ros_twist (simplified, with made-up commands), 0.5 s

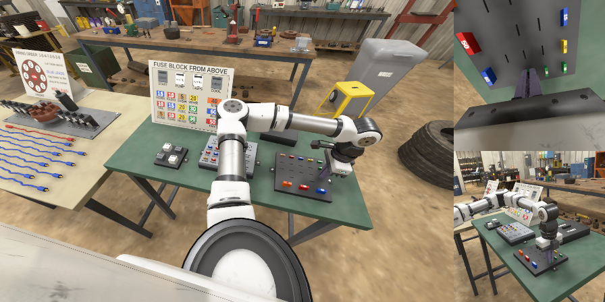R 627 -276 32, 0 0 -100, 100 -1 0, 4. Base. Camera 245 18 542, 62 15 -77, 23 -97 0

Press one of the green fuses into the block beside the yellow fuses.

twist: {linear: {x: -0.001, y: 0.069, z: 0.110}, angular: {x: 0.00, y: 0.00, z: 0.00}}
gripper: {position: 0.000}
cmd_vel: {linear: {x: 0.000, y: 0.000}, angular: {z: 0.000}}
